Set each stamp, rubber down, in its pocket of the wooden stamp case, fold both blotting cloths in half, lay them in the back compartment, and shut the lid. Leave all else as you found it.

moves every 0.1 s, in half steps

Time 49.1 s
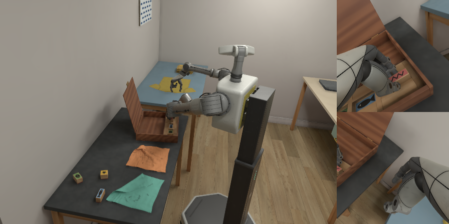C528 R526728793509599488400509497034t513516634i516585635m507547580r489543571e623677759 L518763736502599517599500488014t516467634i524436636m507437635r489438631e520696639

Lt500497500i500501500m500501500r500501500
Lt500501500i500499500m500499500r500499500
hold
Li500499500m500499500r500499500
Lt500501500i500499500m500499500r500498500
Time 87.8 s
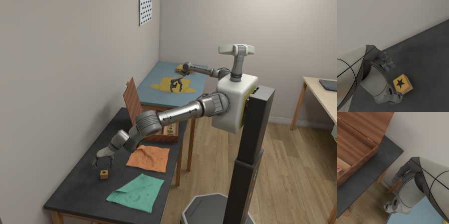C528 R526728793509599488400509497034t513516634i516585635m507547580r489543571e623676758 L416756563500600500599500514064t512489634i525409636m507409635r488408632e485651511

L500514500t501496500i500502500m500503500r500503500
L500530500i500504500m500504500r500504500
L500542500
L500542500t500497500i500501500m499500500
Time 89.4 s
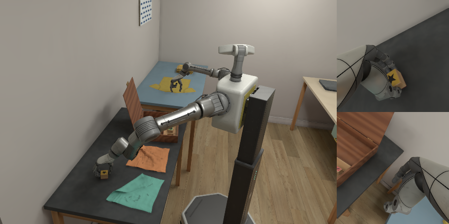C528 R526728793509599488400509497034t513516634i516585635m507547580r489543571e623676758 L415769563499600500599501514041t514478634i525421636m506421636r488420632e483660514

Lt500497499i500502499m500501499r500506500
Lt501489498i499505499m500501499
Lt502481496i499508498m500502498r500503499
L502494499t502481496i499509498m500504499r500503499
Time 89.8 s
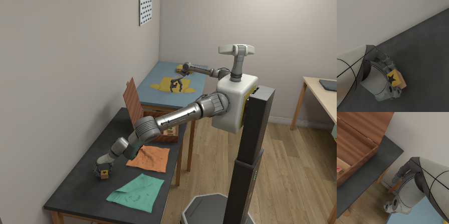C528 R526728793509599488400509497034t513516634i516585635m507547580r489543571e623676758 L415769563499600500599501514039t514478634i525423635m506422635r488424632e483660514

L502474499t501482496
L503448501t501483496e498466496
Re493502499 L505420502t501483496e504444490
L514404512t501483496
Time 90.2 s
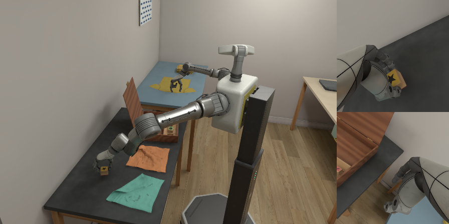C528 R526728793509599488400509497034t513516634i516585635m507547580r489543571e623677758 L415759564499600500599501514038t514477634i525423635m506423635r488424632e484653512

L535418535500502500500t501483496
L556446559499504498500t501483496
L570474577499504498500t501483496
L575490583499504498500t501483496e479506528
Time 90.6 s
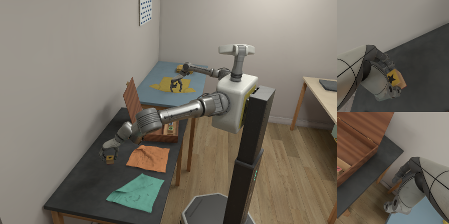C528 R526728793509599488400509497034t513516634i516585635m507547580r489543571e623677758 L423747572499600500599501513038t514477634i525423635m506423635r488424632e485647511

L576498587502506499500t501483496e475514539
L575498583502506499500t501483496
L576498583500506500500t501483496
L576500583t501483497
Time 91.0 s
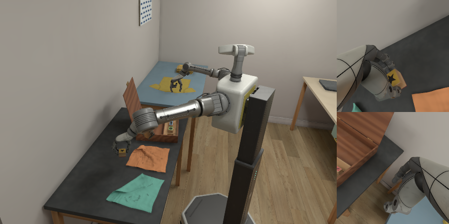C528 R526728793509599488400509497034t513516634i516585635m507547580r489543571e623677758 L441747592499600500600501509038t514477634i525423635m506423635r488424632e480651518

L576500583499504498500t501483497e469532561
L577498585501506497500t501483496e469530570
L577498585502506499500t501483496e470532573
L576500581500506500500t500483496e473538579
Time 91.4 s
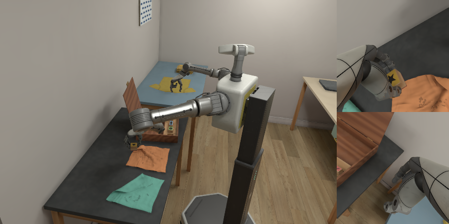C528 R526728793509599488400509497034t513516634i516585635m507547580r489543571e623677758 L457747609499600500600501505038t514477634i525423635m506423635r488424632e474657531

L574496582t500483496e475536584
L576498583499504498500t500483496e478538592
L576498583499506498500t500483496e482536597
L576498583500506500500t500483496e488536599
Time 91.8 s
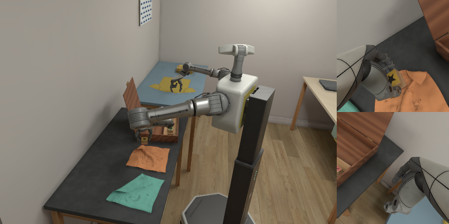C528 R526728793509599488400509497034t513516634i516585635m507547580r489543571e623677758 L473747627500600500600500502038t514477634i525423635m506423635r488424632e470665549

L576498581500504500500t500483496r501504499e494536605
L576498581500504500500t500483496e500532607
L576498581500506500500t500483496e507532608
L576498583502506499500t500483496e515534607
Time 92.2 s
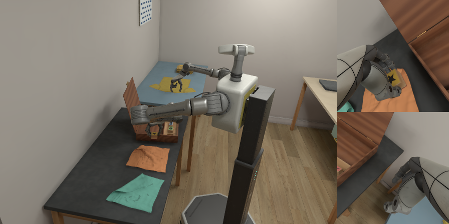C528 R526728793509599488400509497034t513516634i516585635m507547580r489543571e623676758 L488746644499600500600501499038t514477634i525423635m507423635r489424632e470672571

L575498583502506499500t500483496e521532606
L574498582t500483496e525524605
L576498581499504498500t500483496
L575502579500506500500t500483496
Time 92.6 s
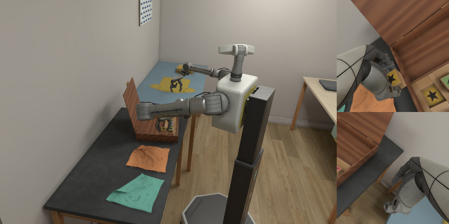C528 R526728793509599488400509497034t513516634i516585635m507547580r489543571e623676758 L504746662500600500600500495038t514477634i525423635m507423635r489424632e476678593

L565518570502506499500t500483496
L551536554t500483496e537528562
L530546529502502499500t500483496
L511544506t500483496
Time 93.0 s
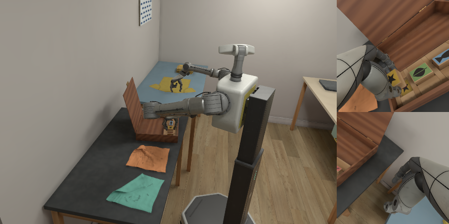C528 R526728793509599488400509497034t513516634i516585635m507547580r489543571e623676758 L515753674500600500600500493038t514477634i525423635m507423635r489424632e484684607

L500528496t500483496
Lt500483496
Lt500483496
Lt500483496
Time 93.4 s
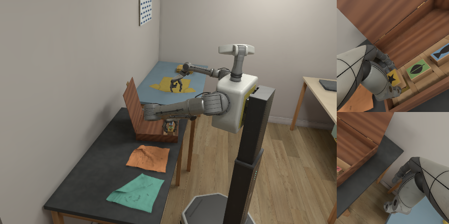C528 R526728793509599488400509497034t513516634i516585635m507547580r489543571e623676758 L515757674500600500600500492038t514477634i525423635m507423635r489424632e484687606

Lt500483496
Lt500483496
Lt500483496
L500498496t500483496
Lt500483496
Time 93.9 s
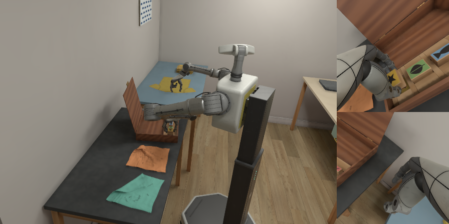C528 R526728793509599488400509497034t513516634i516585635m507547580r489543571e623676758 L515757674500600500600500492038t514477634i525423635m507423635r489424632e484687606

Lt500483496
Lt500483496
Lt500483496
L501500497t500483496
L501506497498502501500t500483496
L501512497t500483497r500504498
L501518497t500483497
